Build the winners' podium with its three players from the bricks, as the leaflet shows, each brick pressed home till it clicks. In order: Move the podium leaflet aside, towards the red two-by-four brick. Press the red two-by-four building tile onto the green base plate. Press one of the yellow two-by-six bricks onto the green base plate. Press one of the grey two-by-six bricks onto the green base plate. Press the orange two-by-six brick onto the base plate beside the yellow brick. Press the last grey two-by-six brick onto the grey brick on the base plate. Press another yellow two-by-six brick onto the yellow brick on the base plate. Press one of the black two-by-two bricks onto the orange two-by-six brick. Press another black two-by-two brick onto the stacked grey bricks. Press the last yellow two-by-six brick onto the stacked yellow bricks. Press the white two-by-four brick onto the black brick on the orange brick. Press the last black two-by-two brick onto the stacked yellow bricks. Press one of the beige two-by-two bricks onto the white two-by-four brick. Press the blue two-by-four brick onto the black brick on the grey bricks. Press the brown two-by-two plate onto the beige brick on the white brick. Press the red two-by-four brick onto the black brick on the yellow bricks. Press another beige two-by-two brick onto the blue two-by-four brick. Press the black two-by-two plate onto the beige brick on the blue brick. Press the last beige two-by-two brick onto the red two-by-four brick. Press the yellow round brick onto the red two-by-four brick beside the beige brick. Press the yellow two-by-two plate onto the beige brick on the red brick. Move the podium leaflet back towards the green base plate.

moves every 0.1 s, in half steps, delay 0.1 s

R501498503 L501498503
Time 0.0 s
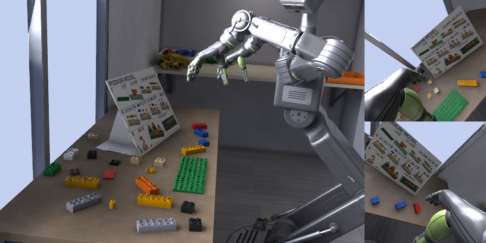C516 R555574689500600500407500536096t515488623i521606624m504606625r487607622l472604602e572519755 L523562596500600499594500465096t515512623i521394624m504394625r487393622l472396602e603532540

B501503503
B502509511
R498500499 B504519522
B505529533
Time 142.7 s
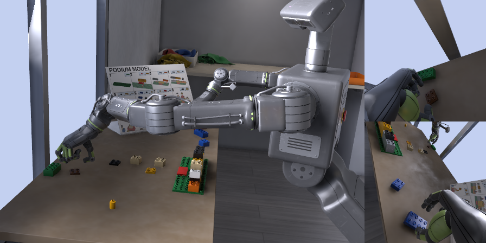C516 R527624688500600500417500444044t515517624i524577625m507577625r490540566l479539560e615573680 L420633566500600500596500529028t516483607i516423607m506456574r490460566l478461560e490573512

R502514501t500503500i500499500m500499500l500500499
R505530504t500507500i499496500m500497500r500501498l500501498
R503536503t500502500i500499500m500499500r500501500l500500499
R501530503t500498500r500500501l500500501
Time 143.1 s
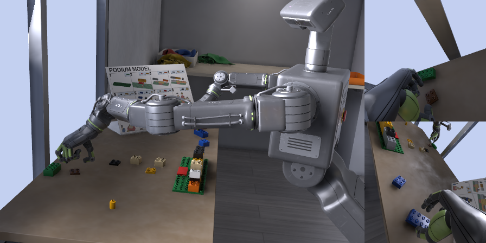C516 R527630689500600500417500444038t515522624i523574625m507575625r490541565l479539559e615575680 L420633566500600500596500529028t516483607i516423607m506456574r490460566l478461560e490573512

R501520498i500501500
R501510496t500503500i500495500m500496500
R501504496t500504500i500495500
Ri500495500m500496500
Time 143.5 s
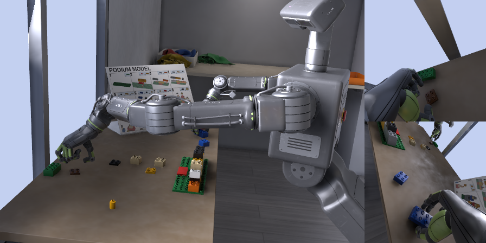C516 R528633689500600500417500444036t515521624i524572625m507572625r490540566l479539560e615576679 L420633566500600500596500529028t516483607i516423607m506456574r490460566l478461560e490573512

R501498498t500503500i500495500m500496500
Rt500503500i500495500m500496500
Rt500503500i500495500m500496500
Rt500499500i500500499m500496500
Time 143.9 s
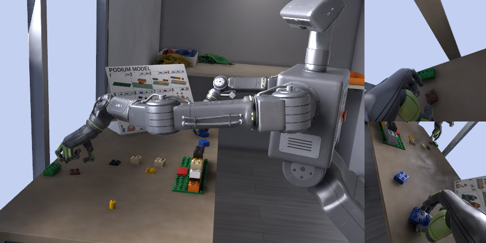C516 R528633689500600500417500444029t515523624i524567626m507568625r490540566l479539560e615576679 L420633566500600500596500529028t516483607i516423607m506456574r490460566l478461560e490573512

Rt500503500i500498500m500499500
R501494496t501511498i499495499m499497499r500500498l500500498
R499476489500502500500t501520495i499491498m499494497r500500497l501500497
R500458475502506501500t501520495i499490497m499492497
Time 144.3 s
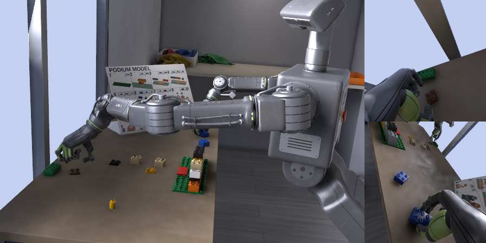C516 R527632688500600500417500445027t515525624i524567626m506567625r490540565l479539558e615576680 L420633566500600500596500529028t516483607i516423607m506456574r490460566l478461560e490573512

R497452442502514501500t501520495i499488497m500490497r500500497l501501497
R495458410500520500500r500500497
R492466393500524500500l501500498e518480502
R492472388500524500500r500500497l500500498e512482502
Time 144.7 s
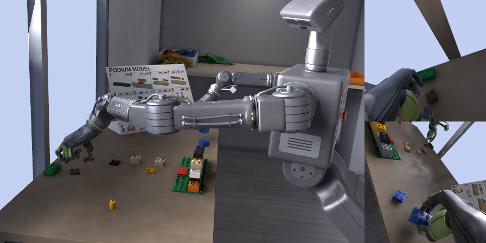C516 R526624672500600501410501456026t515525624i524566626m506567625r490540561l479540555e621572680 L420633566500600500596500529028t516483607i516423607m506456574r490460566l478461560e490573512

R492472386499524502500
R492474386497526501500r500501497l500500498
R492474386498526499500
R492474386498526499500t503520495r500501498l500501498
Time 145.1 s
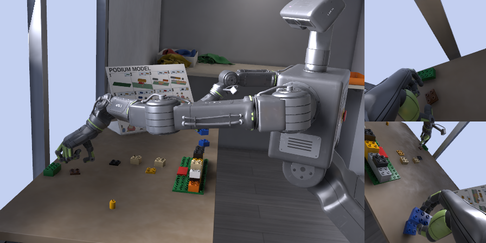C516 R524618648500600501404500473026t515525624i524566626m507567625r490541558l479540553e618571680 L420633566500600500596500529028t516483607i516423607m506456574r490460566l478461560e490573512

R492474388500526500500
R492474388500526500500
R492472388498526499500t502520494r499501499l500501499
R492474388498526499500e384508476
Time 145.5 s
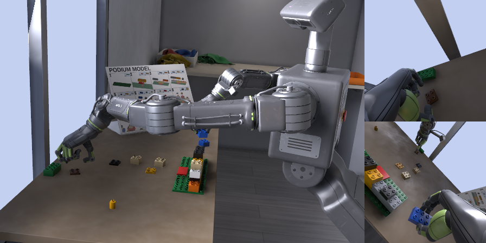C516 R522613624500600500400500491026t515525624i524566626m507566625r490541557l478541552e601574679 L420633566500600500596500529028t516483607i516423607m506456574r490460566l478461560e490573512

R492480393500524500500e377506465
R494486401500522500500r500502499e380508453
R495502423500518500500e407514456
R497514449500512500500
